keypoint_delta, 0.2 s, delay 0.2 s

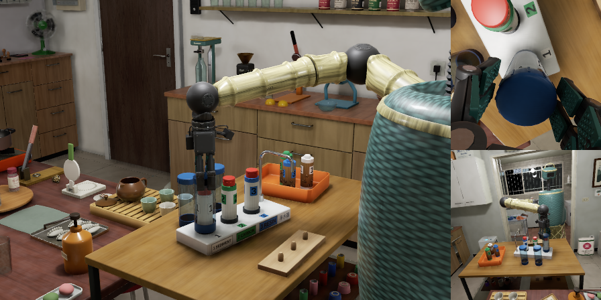R -61 534 1454, 1 100 0, 8 0 -100, 70. Base. Camera 1616, 0 29 96, 100 1 0

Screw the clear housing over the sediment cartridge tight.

R500500500503500454495501545 B500500500
